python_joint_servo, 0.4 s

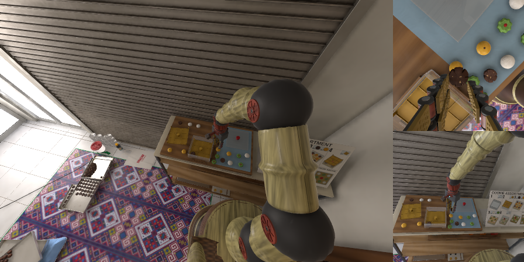R joints -17 12 35 101 -7 31 74, 505 120 129, 3 -5 -100, -77 -64 1, 30. Torso joints 301. Base. Camera 35 183 945, 56 9 -83, 15 -99 -1
arm.servo_j([-0.301, 0.218, 0.607, 1.767, -0.126, 0.543, 1.290])
arm.gripper.move(0.030)
torso.move(0.301)
base.move(0.000, 0.000, 0.000)

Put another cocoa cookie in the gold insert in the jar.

arm.servo_j([-0.412, 0.311, 0.589, 1.665, -0.132, 0.560, 1.218])
arm.gripper.move(0.025)
